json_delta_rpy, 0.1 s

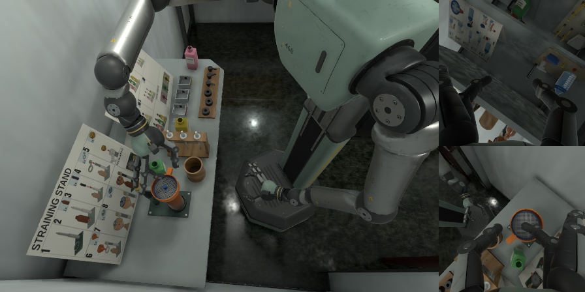R 560 23 1127, -14 54 -83, 96 29 3, 33, tips 0 -26 145, 23 97 134, 0 24 147, -23 100 131. L 289 53 704, 62 -69 -38, 49 71 -50, 71, tips 0 46 145, 23 -102 129, 0 -43 147, -23 -102 129. Base. Camera 500 357 1794, -15 -44 -88, -91 42 -6

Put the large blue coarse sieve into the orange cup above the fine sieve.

{"right": {"position": {"x": -15.4, "y": -9.0, "z": 6.6}}, "left": {"position": {"x": -0.2, "y": -0.5, "z": 0.1}}}
